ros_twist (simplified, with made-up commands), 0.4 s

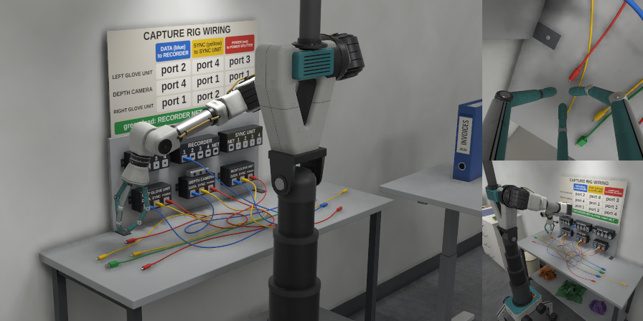R 552 161 59, 14 23 -96, -99 2 -14, 24, tips 0 -18 199, 16 10 199, -16 9 199. Base. Camera -1193 1428 843, 68 -69 -26, -71 -70 1

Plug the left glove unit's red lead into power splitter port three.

twist: {linear: {x: -0.002, y: 0.000, z: -0.063}, angular: {x: 0.00, y: 0.00, z: 0.00}}
gripper: {position: 0.024}
thumb: {thumb_x: 0.000, thumb_y: 0.000, thumb_z: 0.000}
index: {index_x: 0.000, index_y: 0.000, index_z: 0.000}
middle: {middle_x: 0.000, middle_y: 0.000, middle_z: 0.000}
cmd_vel: {linear: {x: 0.000, y: 0.000}, angular: {z: 0.000}}
